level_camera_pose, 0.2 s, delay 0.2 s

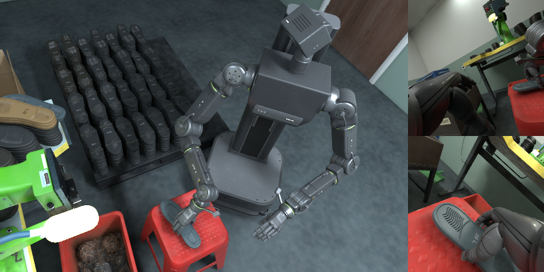R 90 1227 412, 0 100 -9, -80 -5 -60, 59, tips 12 5 105, 17 77 105, 3 77 105, -10 77 102, -23 74 92. L 373 1124 388, -62 75 -24, 44 58 68, 81, tips 13 10 103, 18 -88 105, 3 -90 105, -10 -90 102, -23 -88 86. Camera 1706, 11 80 59, 99 -14 0
R523807353500600491420495440059t500500500i500500500m500500500r500500500l500500500 L593781347438575476544558568081t500500500i500500500m500500500r500500500l500500500

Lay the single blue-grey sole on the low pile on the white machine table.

R508788362485597482427477436044t500532494i501480499m500488499r500495501 Li500499500r499500500l500500501
